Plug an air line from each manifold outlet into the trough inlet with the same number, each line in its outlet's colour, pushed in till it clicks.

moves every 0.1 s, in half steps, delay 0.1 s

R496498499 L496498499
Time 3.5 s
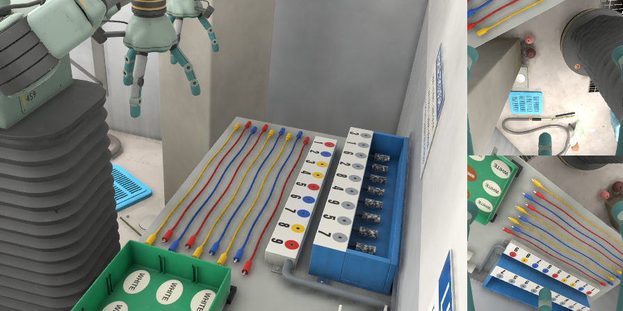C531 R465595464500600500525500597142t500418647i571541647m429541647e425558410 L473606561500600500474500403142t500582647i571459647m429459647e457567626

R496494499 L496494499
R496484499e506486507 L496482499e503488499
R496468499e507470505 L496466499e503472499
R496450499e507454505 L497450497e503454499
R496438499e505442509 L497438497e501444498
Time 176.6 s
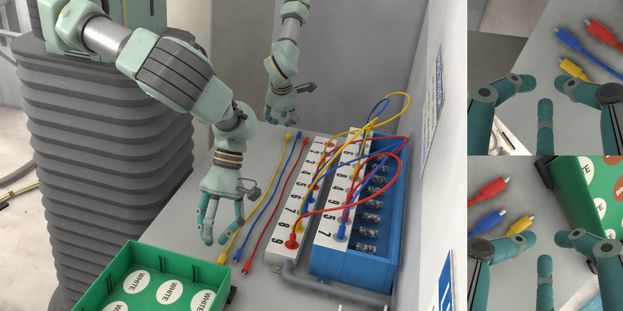C531 R495666443484588456404476487024t500480646i517510646m482510646e479568422 L544665579514588546570524433023t500520646i517490647m483491646e543568606

hold
L497498501
hold
R500496500
R502496501 L500498500
hold
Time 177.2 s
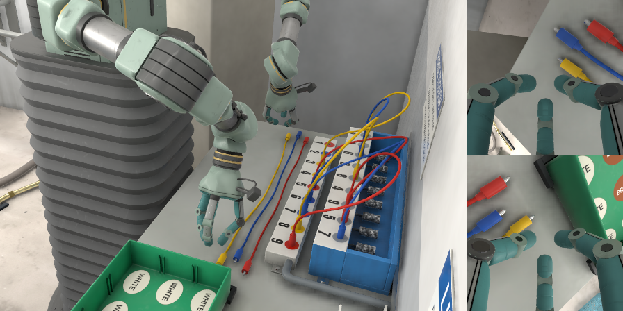C531 R495666443484589456404476488024t500480646i517510646m482510646e479568422 L544665580514588546570524433023t500520646i517490647m483491646e543568606

hold
hold
R501508496498500495500 L503508497499498497500
R505520493495500491500 L510520495498498495500
R511536489493500484500 L518536492495496491500
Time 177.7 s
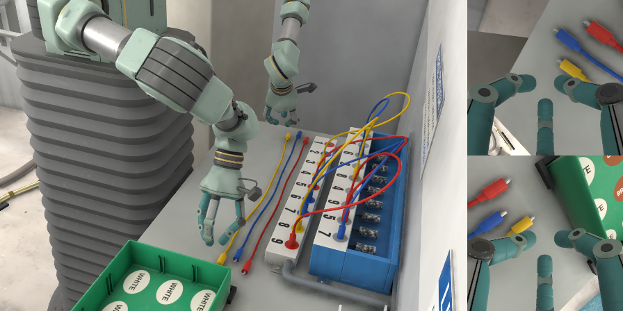C531 R496666443485588456403477488024t500480646i517510646m482510646e479569422 L545666579514588546570524433023t500520646i517490647m483491646e543569606

R515544489492500482500 L523546490495496490500
R513542490493500484500 L520544493495498490500
R507536492495500490500 L513536494498498493500
R498524499494502498500 L501524496503498497500
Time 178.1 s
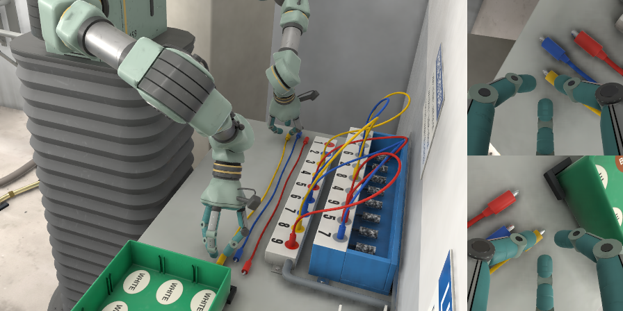C531 R499674441493587452402485489024t500480646i517510646m482510646e480575423 L549674578518588544573518434023t500520646i517490647m483491646e543575604

R492516503491504505500 L494516498512496498500
R487508510484510513500 L487508499520494499500
R484504513480514518500 L484504498527490498500
R480504518476516523500 L482502497530488499500
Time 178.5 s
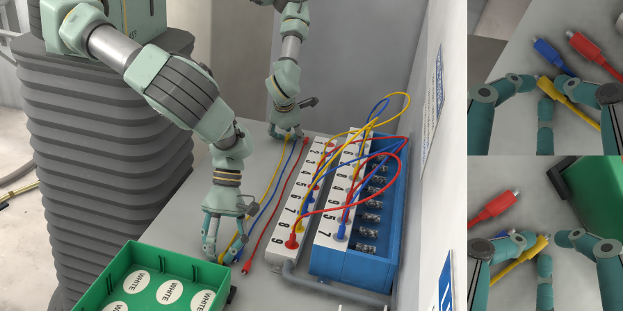C531 R498677441488584447402481493023t500480646i517510646m483509646e484578429 L548677577517585551575522437023t500520646i517490647m484491646e543578597

R478502517473516524500m499501501 L481502499532488500500m498499501
R478502517473516524500 L480502501534490501500
R479502515474516522500t500499501m498501502 L480504501534490501500t500501501
R484504513477512519500 L484504498530492499500m498499501
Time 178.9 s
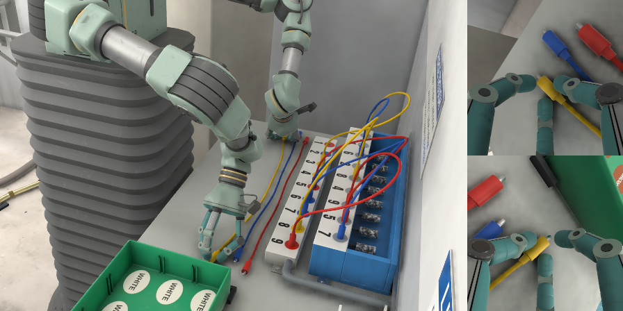C531 R494677444472572437405468506022t500481646i517510646m484510646e492582440 L545677577514573567579532448022t500519646i517490647m484491646e543582583

R492504510481508516500m497501501 L490504498526494499500
R499504508484504513500t500497501m497501501 L494502498520498499500t500503502m497499501
R502502512487502510500t500497502 L496502499515498500500
R503502510491500505500m496500501 L496502500511500500500
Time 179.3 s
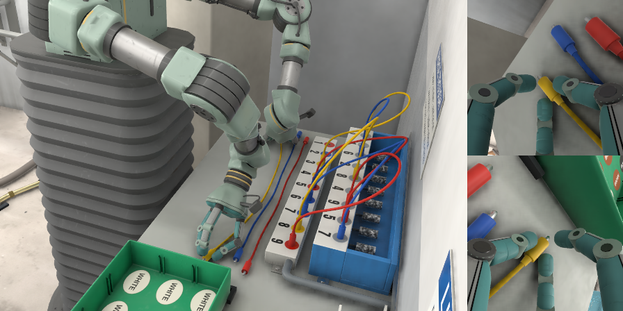C531 R493677445462561431409461515022t500482646i517510646m484510647e496586448 L544677577513562577581539456023t500518646i517490647m483490647e541585574

R503502510497500503500t500501501i497498500m502497500 L497502501506500500500t500497501i496502500m502502500
Rt500504500m504496500e500512506 Lt500496500m504503500
Ri496498500 Li496503500
R497500501500500500500t500499500i499500500m500499499 Lt500497498i496502498m504503498
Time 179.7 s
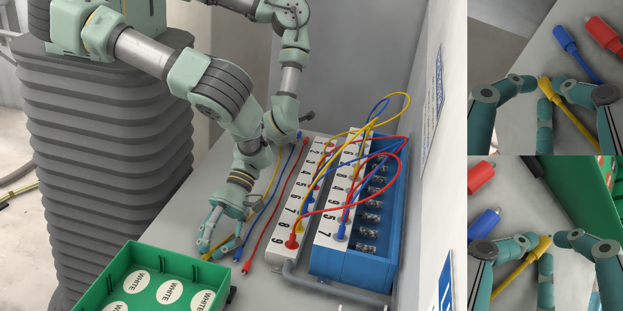C531 R494677446461559429410460517016t500485646i515509646m486509647e496587450 L544677577513559580581540457016t500515647i514492647m486491647e540586572

Rt500501499i497498498m503497497 Lt500497499i496502498m504503498
Lt500496499
Rt500502500i497498499m504497499 Lt500497499i498501499m503503498
Rm503497499 L497498501m503504498
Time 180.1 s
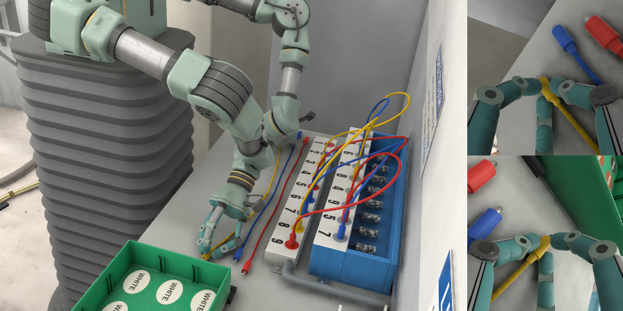C531 R494677447461558429410460517013t500485646i512507645m487509646e496587450 L544677577512559580581540457012t500513646i510494645m487491646e540586573

R498500499 L497500501
Rt500502499
hold
R498496499 L497496501
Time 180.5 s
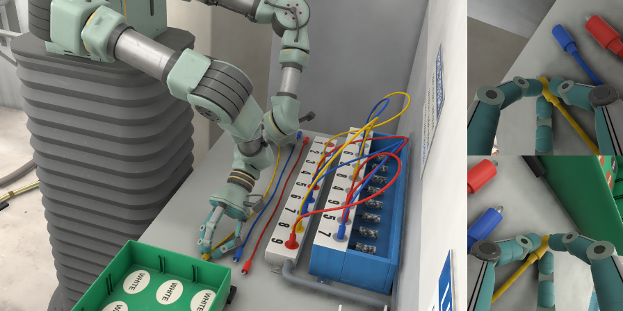C531 R494677447461558429410460517012t500486646i511506645m487509646e496587450 L544677577512559580581540457011t500513646i510494645m487491646e540586572

R498490499 L497490501
R498478499 L497478501
R497464501 L499464502
R501450503500500494500 L501448498498498495500
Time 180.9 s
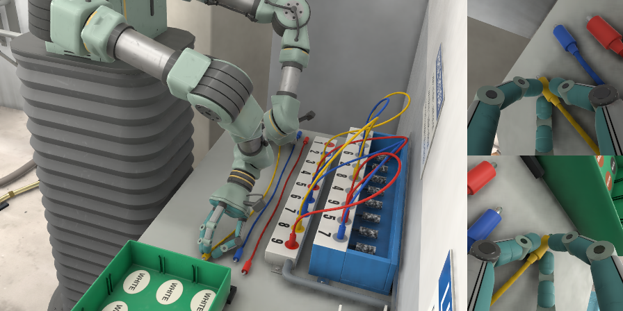C531 R494676446461559429410460516012t500486646i511506645m488509646e496585450 L544675577512559580581540457011t500514646i510494645m487491646e541584573

R509438506500502485500 L504438495492496488500
R522430511498504467500 L511430489482490476500
R537428516497506452500 L519428484473486466500
R550440515496508438500 L529440481467482457500
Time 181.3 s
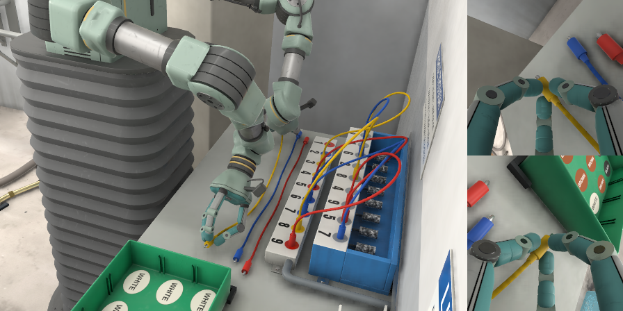C531 R496666448467563429406471518012t500486646i511506645m488509646e496575446 L545665576515563576586530458011t500514646i510494645m487491646e543573578

R559458514496508434500 L537456478464482454500
R567478509496508434500 L546478477465482452500
R570496502496508438500 L552494477466484455500
R566516491498506450500m502496499 L557516481473486464500
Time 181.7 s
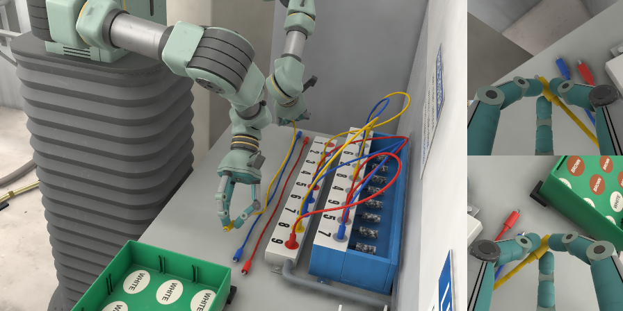C531 R508659450489569429403508523012t500486646i511506645m488509646e496570444 L553659572526572564593497465011t500514646i510494645m487491646e544568586

R554532483499504463500 L557530486481490473500
R540536479500502478500 L551534490487494484500
R527532481499500487500 L539528494493498491500
R514520486 L522518498
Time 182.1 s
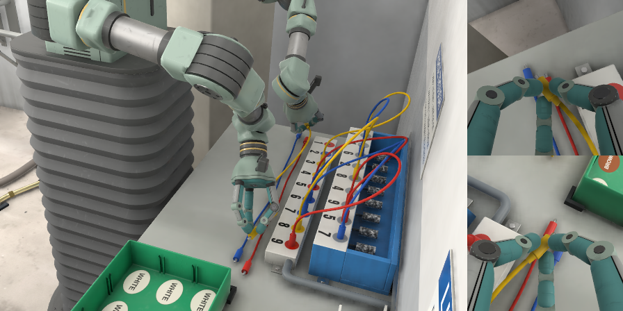C531 R518664447502570429407528525012t500486646i511506645m488509647e495575443 L563664569534575557594479472011t500514646i510494645m487491646e544573588

L509506499499500497500
L500500500
hold
Lm502505498
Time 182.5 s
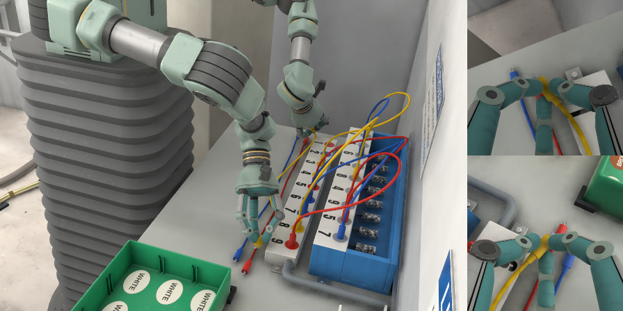C531 R519666446503569428408530525012t500486646i511506645m488509647e495576443 L565666569535575557593478472011t500514646i510494645m487491646e544574587

hold
R502502501i501500500m501496498 L501502498
R505508498i501501500 L503508497t500498500i500500501m502504499
R510514497t500501500m501496499 L509516495
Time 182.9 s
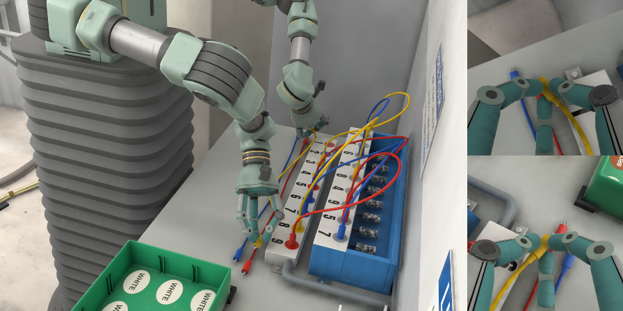C531 R519667446503570428408530525012t500486646i511506645m487509646e495576443 L565666569535575557593478472011t500514646i510494645m487492646e544575587

R513518494 L510520495
R515518495503500499500 L513520494i501500500
R512516496m501497499 L510518495
R508512497 L509516495t500498499m500504499
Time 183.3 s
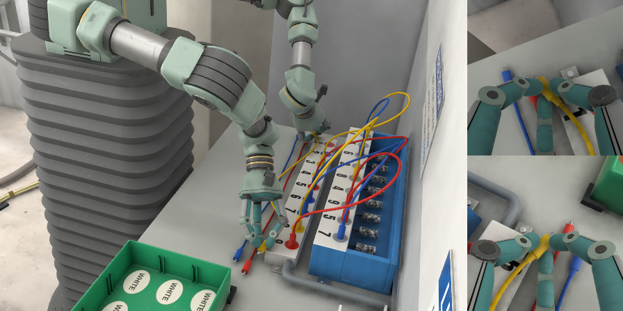C531 R522670445503570429408530525013t500485646i512507645m487508646e495579444 L567670568535575557593478472013t500514647i512493646m487491646e543578586

R505508498500500500500 Li498501499m500503499
R497494501m501499499 L498498499m501501499
R490482505i498498499m502500499 L488486502m502501499
R483472506 L483476504
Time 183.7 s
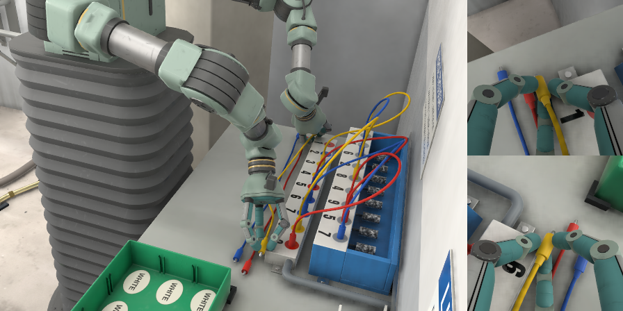C531 R522671445503570429408530525014t500486646i514509646m487506646e495579444 L567670568535574557593477472014t500513646i514491647m487493646e543578585

R478470506i499499500m502499499e497484490 L480468507
R481476505 L483474506i498501499
hold
hold
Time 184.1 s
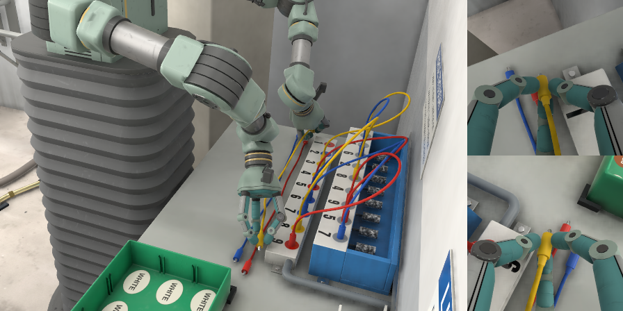C531 R519667446503570429408530525013t500486646i514508646m487507646e494577442 L565667568535575556593478472013t500513646i513492646m487493646e544575587

hold
Rm501498499
Ri498500499
hold
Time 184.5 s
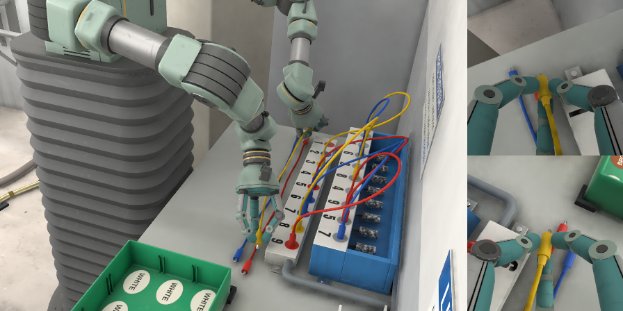C531 R519667446503570429408530525013t500486646i514508646m487506646e494577442 L565667568535575557593478472013t500513646i513492646m487493646e544575587

Lm502501499
Ri499500500
hold
L498496499
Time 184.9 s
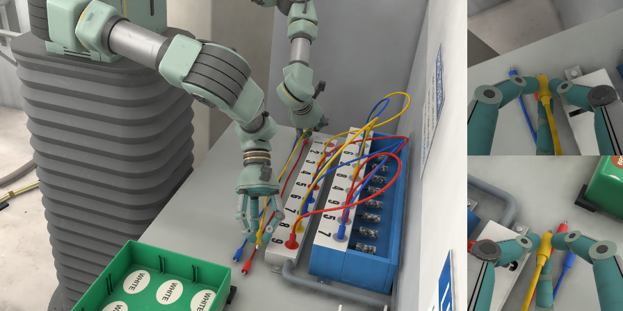C531 R519667446503570429408530525013t500486646i513508646m487506646e494577442 L565666568535575557593478472013t500513646i513492646m487493646e544575587

Ri499499500
hold
hold
R500476500509502510500 L498476499498502510500m502502499
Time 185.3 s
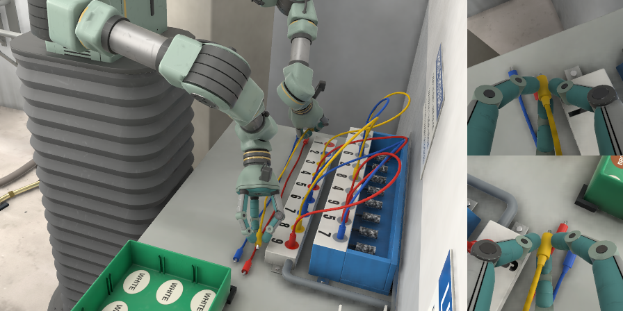C531 R519667446503570429408530525013t500486646i513508646m487506646e494577442 L565666568535575557593478472013t500513646i513492646m487493646e544575587

R503452499519506523500 L499450497497502525500
R508416497535510537500 L501416496496502543500
R512392498546512548500 L503392497495500556500m502501499
R516376498552516553500 L507378494493498562500t500499499
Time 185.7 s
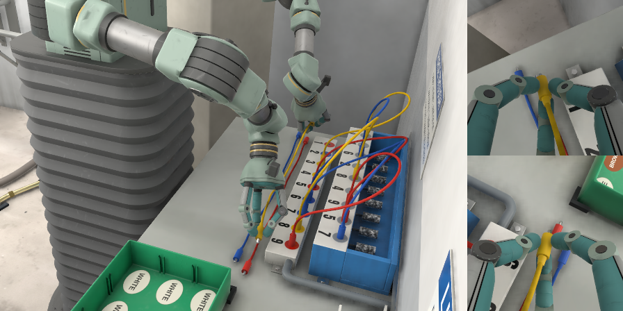C531 R520658446490578438406513532013t500486646i513508646m487506646e491567437 L565658568523580555595493471013t500513646i513492646m487494646e544565591

R520374499555520547500 L510376491489494560500i499501500
R530382499548532525500 L519382484479478541500
R542388497536546501500 L532390478473458519500
R552396494526560482500 L543396472468440498500
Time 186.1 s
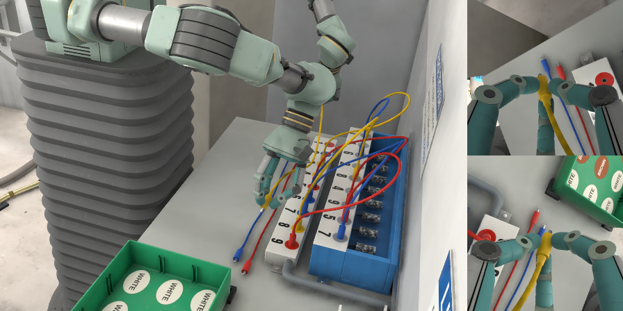C531 R524638446464587467412480543013t500486646i513508646m487506646e489555433 L567638566493587549595520477013t500513646i513492647m487494646e544553595

R557400492520568471500 L547400467468432489500
R565410500516570465500 L542408458465434484500
R574422510510568463500 L532420446467440481500
R593442530505560461500i500499499m501500500 L517442425468454477500
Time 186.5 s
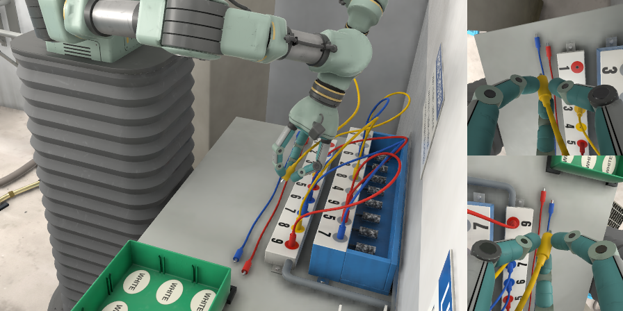C531 R535622446471595491432486572013t500486646i513508646m487506646e485550430 L575621559484595525598514512013t500513646i513492647m487494646e543548600

R608462549501554460500 L502464406470466473500
R616480565497548458500 L489480392469478470500
R617490574495546457500t500502499m502499499 L479492389469482469500
R607508583494544455500i499499500 L460508390469488469500e507538488
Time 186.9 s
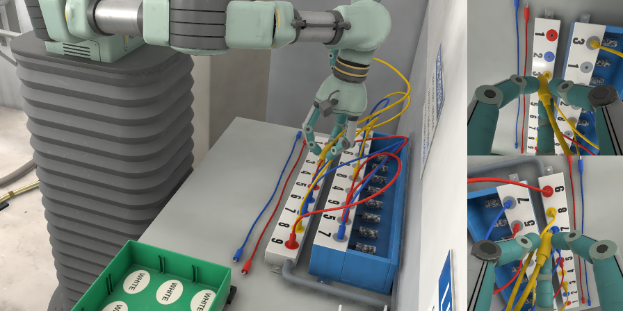C531 R554616454493600498458499591014t500486646i514508646m487506646e491552437 L576616542496600505595502530013t500513646i513492647m487494646e543550600

R593524592492544456500t500501499m503500499 L440526390471492469500e508550486
R577542595493540458500t500501500i498499500 L426546398471498469500e508564484
R562552589493534463500 L428560409474498473500
R542562564496524473500i498499499e526562543 L446586436482500480500
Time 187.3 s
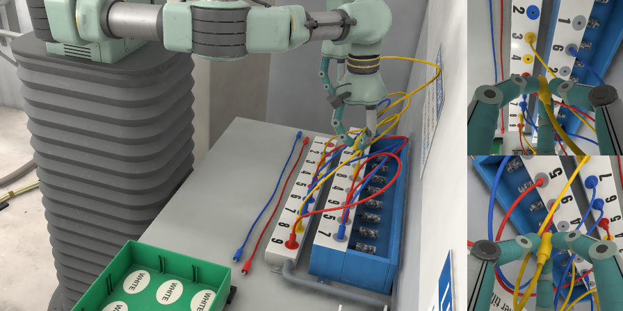C531 R571620470516598492483511598013t500486646i514508646m488507646e497559447 L567621523515598489593490534013t500513646i513492647m487494646e544559598

R521570538496514483500 L465608463489500489500
R506574517 L482626485
R499574508 L490628492
R494576504501500498500 L493620497t500499500i497502499m502500500
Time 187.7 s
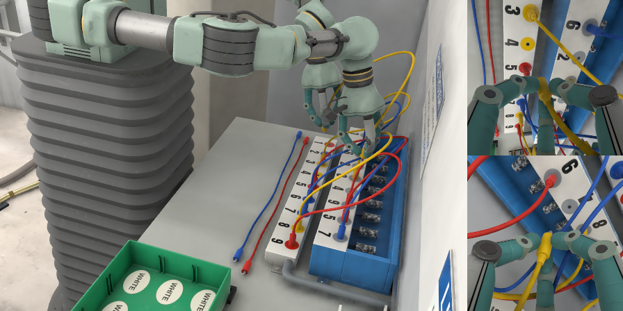C531 R576633476525596488492514599013t500486646i513508646m488507646e499569451 L562640516521596482593486535013t500513646i513492647m487494646e544573596

R494574504 L494608500
R493562502 L496580500
R496546500 L497556501
R496526499 L498528499t500498499
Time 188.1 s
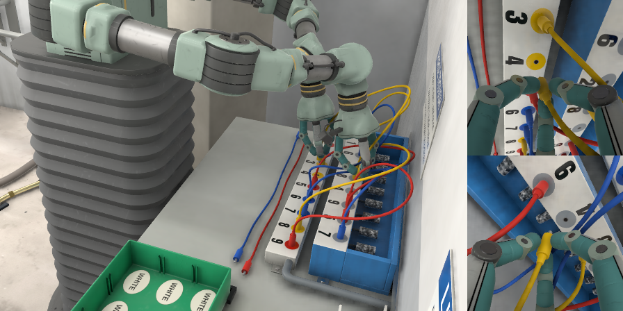C531 R576645477525596489492514599013t500486646i513508646m488507646e499576452 L561658516521596482593486535012t500513646i513493647m487494646e542584594

hold
hold
R496498500
L496496500
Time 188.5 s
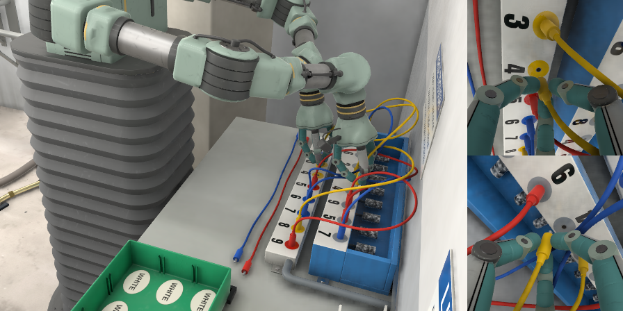C531 R576648477525596488492514599013t500486646i513508646m488507646e499577452 L561660516521596482593486535012t500513646i513493647m487494646e542585594

hold
hold
hold
hold
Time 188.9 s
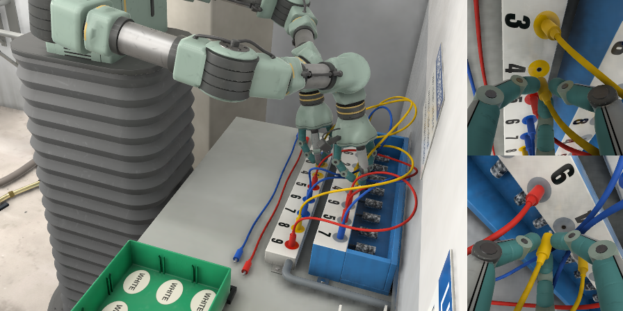C531 R576648477525596488492514599013t500486646i513508646m488507646e499577452 L561660516521596482593486535012t500513646i513493647m487494646e542585594

hold
hold
hold
hold
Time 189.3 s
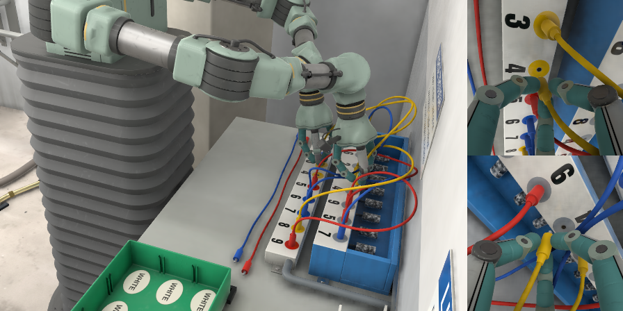C531 R576648477525596488492514599013t500486646i513508646m488507646e499577452 L561660516521596482593486535012t500513646i513493647m487494646e542585594

hold
hold
R496506500501500498500 L499502502
R496514500501500496500 L499506502
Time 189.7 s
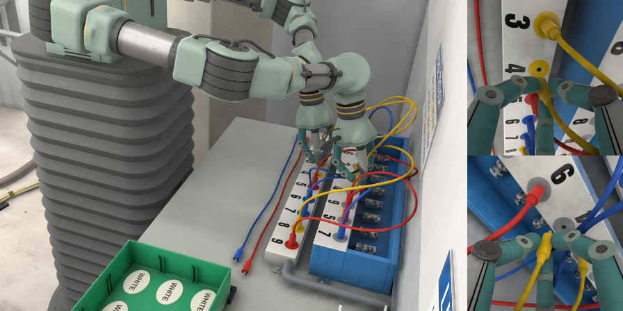C531 R576648477525596488492514599013t500486646i513508646m488507646e499577452 L561660516521596482593486535012t500513646i513493647m487494646e542585594

R491520505503500493500 L501512503
R490520509506500490500 L499512502
R487516516506500490500 L499510502
R486510518506500490500 L498506499
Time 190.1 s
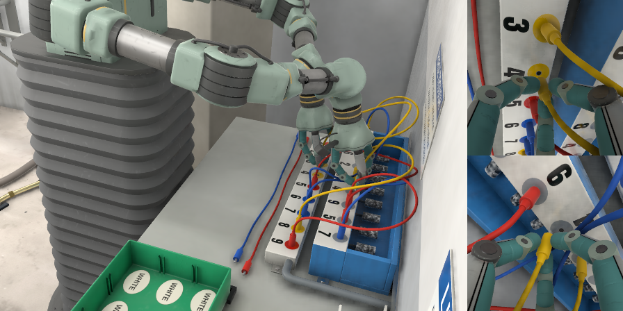C531 R575651478529595490493512599013t500486646i513508646m488507646e497581449 L562662516521596482593486535012t500513646i513493647m487494646e542587594

R488506515 L498506499
R493506508 L498506499
R497508503502500505500 L498506499505500504500
R498504499506500513500 L500504500511500511500
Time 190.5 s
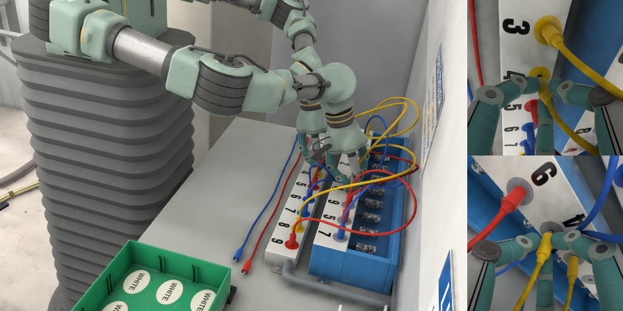C531 R574653480532594492494510599013t500486646i513508646m488507646e496583448 L562664516521596482593486535012t500513646i513493647m487494646e541588594

R499500497508500524500 L501500496520498521500
R500498496509498532500 L501500496523498528500
R501498498509498532500 L500498494523500528500
R500498500509498527500 L500498496518500524500
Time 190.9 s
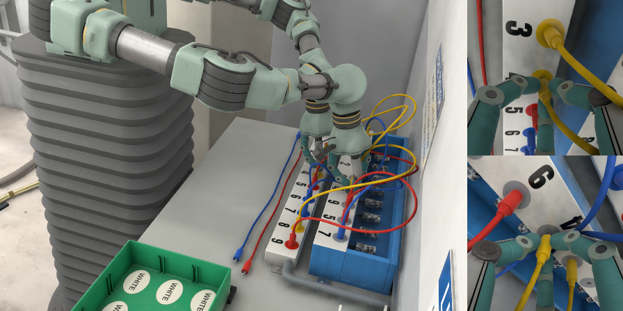C531 R574654480519598496492505600012t500486646i512507645m488507646e500581456 L562665516509599493594494535012t500513646i512493647m487493646e542585585

L499496497511500515500
R495496502503500508500
hold
hold
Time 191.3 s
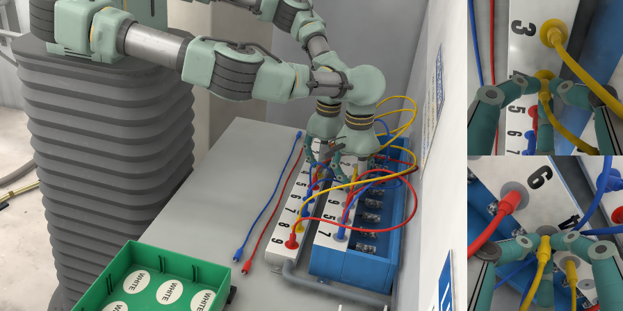C531 R575654480509600500491501600012t500486646i512507645m488507646e502581461 L562665516500600500594500535012t500513646i512493647m487493646e542584581

hold
hold
hold
hold
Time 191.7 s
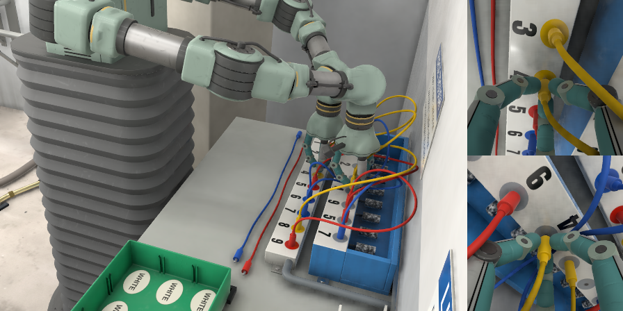C531 R574654480509600500491501600012t500486646i512507645m488507646e502581461 L562665516500600500594500535012t500513646i512493647m487493646e542584581

Rt500503499i498498499m503498499 Lt500497499i496502498m504502498
R494498500t500508496i492495496m509494495 L496498500t500492497i490506494m510505495
R493500502t500513493i485491491m516490490 L496500500t500487493i483509489m517509489
R491502501t500516492i482490489m519489488 L496502500t500485492i481511487m520511487
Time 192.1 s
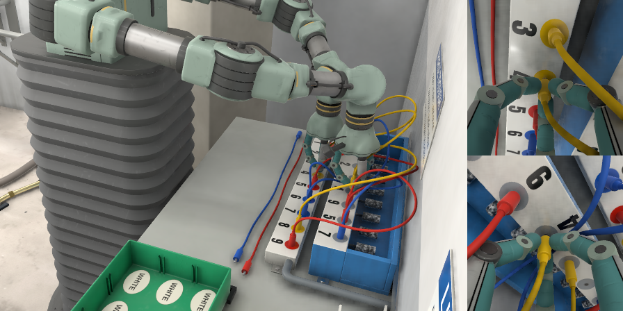C531 R574654480509600500491501600009t500487646i511506645m489506645e502581461 L562665516500600500594500535009t500512646i511494646m488494646e542584581

R491508501t500515492 L496506500t500485492i481511487
R491514501t500516491i482489488m519489487 L496512500t500485492i480511487m521511487
R493522502t500518490i480488486m522488485 L496522500t500482490i477513484m523512484
R493532502500500500500t500520488i478487483m524486482 L496530500t500481488i475514481m525514481
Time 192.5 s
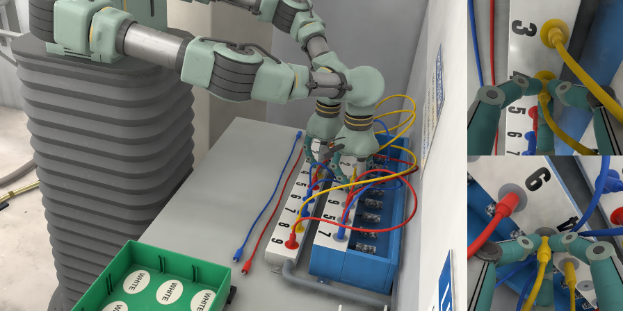C531 R574655480509600500491501600008t500487646i510506644m490506645e502582461 L562666516500600499594500535008t500511645i511494645m489494645e542585580

R493538502500500500500t500521487i476486482m525486481 L496538500502500501500t500480487i474515480m526514480
R493544502500500500500 L497542501t500480488m526514481
R494544500i477486483 L497542501
hold
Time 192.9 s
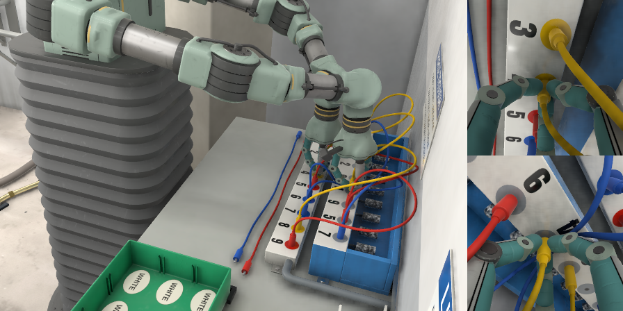C531 R574656480511599499491502600007t500488645i509506644m490505644e502584462 L562668515501600499594499535007t500510645i510495644m489495645e541587579

R494526500 L495524502
R494516500 L495514502
R494506500500500504500 L495504502
R494498500500500504500 L495496502
